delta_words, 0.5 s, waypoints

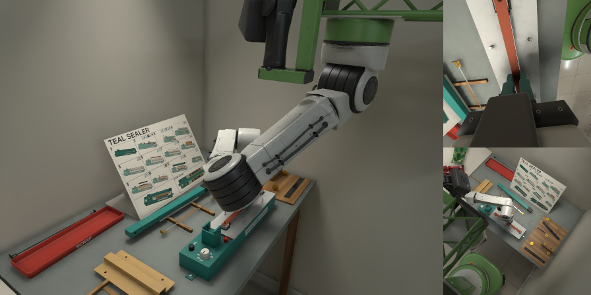R 97 538 844, 0 100 0, 84 0 -54, 15. Base. Camera 617, 1 37 93, 100 -3 0

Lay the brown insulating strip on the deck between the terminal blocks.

R right 0 open 15 B500500500
